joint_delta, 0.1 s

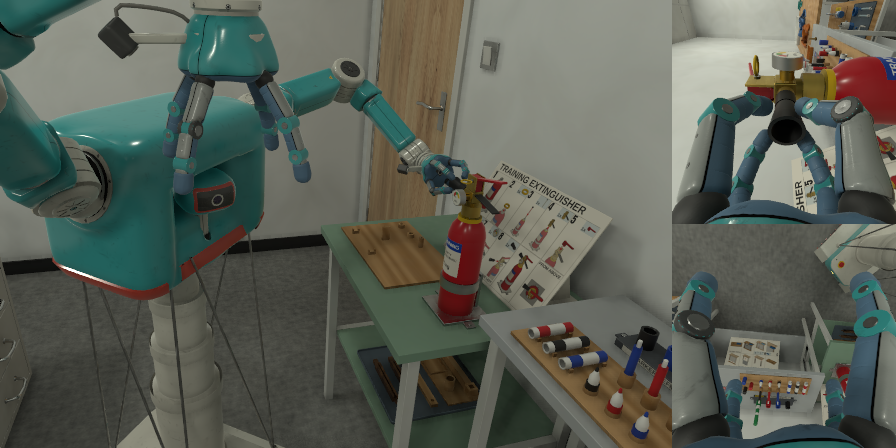R joints 136 76 -99 76 -56 115 120, 421 -370 538, 0 0 -100, 0 100 0, 126, tips 0 -73 123, 72 0 123, 0 72 123, -72 0 123. L joints 83 92 -112 99 54 47 83, 530 360 298, 65 -76 0, -56 -47 -68, 31, tips 0 22 123, 22 0 123, 0 -23 123, -23 0 123. Torso joints 393. Base. Camera 682 -753 683, -34 84 -42, 92 39 4

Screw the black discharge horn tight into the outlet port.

Rm500500500r500500500 L518497476499508507772502t500501500i501500500m500499500r500500500 B500500500
